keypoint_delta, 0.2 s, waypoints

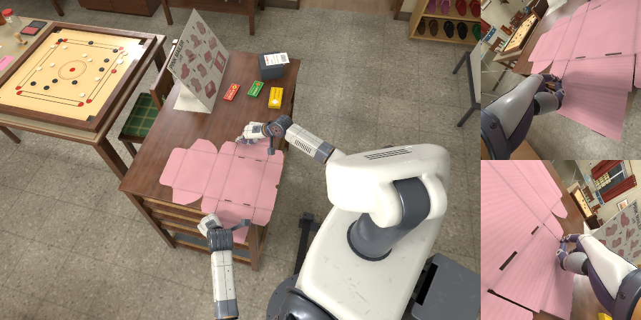R -27 1142 822, -9 96 27, -97 -15 19, 0, tips 33 78 95, 28 110 122, 5 40 64, -10 38 59, -22 37 55. L -163 1138 412, 0 100 1, 49 1 -87, 0, tips 33 -78 94, 29 -110 121, 5 -40 64, -10 -37 59, -22 -38 54. Base. Camera 1965, -5 84 54, 100 7 0

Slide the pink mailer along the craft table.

R518501473499502492499502492t501500501i503500500m500500500r500500500l500500500 L512503472501500499501500499t500500500i501499500m500499499r500500501l500500500
